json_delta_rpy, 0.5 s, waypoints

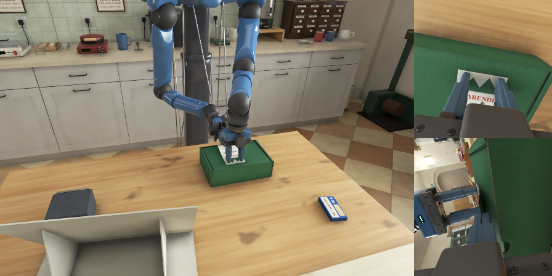R 530 -89 92, 98 -9 -20, -20 1 -98, 0. L 629 -98 93, 0 0 -100, -9 -100 0, 40. Base. Camera 1356 -493 683, -80 31 -52, 35 94 2

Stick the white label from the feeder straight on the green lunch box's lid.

{"right": {"position": {"x": 0.1, "y": 0.2, "z": 3.0}, "rotation": {"roll": 0.2, "pitch": -0.6, "yaw": 0.3}}, "left": {"position": {"x": -0.1, "y": 0.0, "z": -7.9}, "rotation": {"roll": -0.1, "pitch": -0.1, "yaw": 0.0}}, "base": {"forward": -0.2, "left": 0.1, "turn_left": 0.0}}
